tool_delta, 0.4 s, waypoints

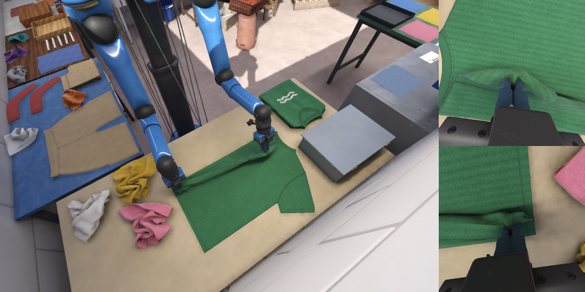R -257 932 347, 0 100 0, -84 0 -54, 5. L 186 890 521, 15 96 -25, -84 0 -54, 6. Base. Camera 1792, -5 85 52, 100 6 0

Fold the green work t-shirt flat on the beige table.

R480500477501500500499 L472500433500498500502 B500500500
